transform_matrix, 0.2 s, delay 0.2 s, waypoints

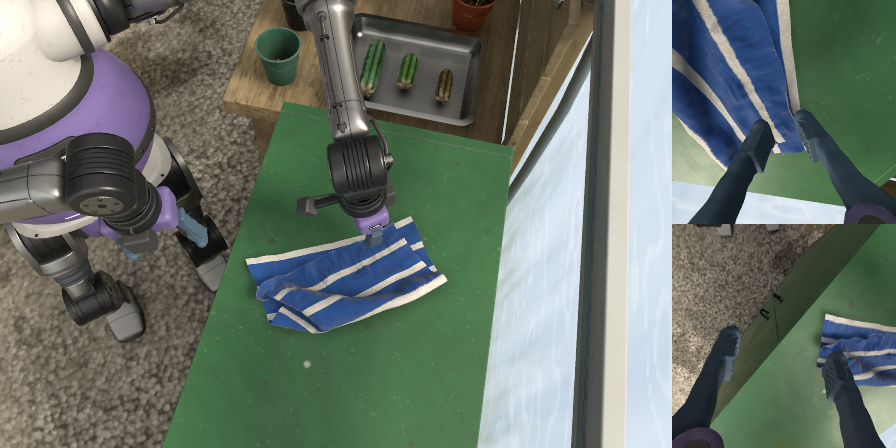R 480 110 1170, -6 9 -99, 36 93 6, 80. L 571 393 1067, 3 14 -99, -98 17 0, 22. Camera 876 136 1886, -37 24 -90, 52 85 1
right matrix: -0.932 0.357 -0.055 0.480 0.352 0.932 0.090 0.110 0.084 0.065 -0.994 1.170; gripper: 0.080
left matrix: -0.172 -0.985 0.026 0.571 -0.975 0.174 0.136 0.393 -0.138 -0.002 -0.990 1.067; gripper: 0.022

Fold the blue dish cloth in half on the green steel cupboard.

right matrix: -0.794 0.605 -0.067 0.505 0.587 0.790 0.176 0.137 0.160 0.100 -0.982 1.153; gripper: 0.068
left matrix: -0.173 -0.984 0.033 0.567 -0.964 0.176 0.199 0.429 -0.201 0.002 -0.980 1.063; gripper: 0.026
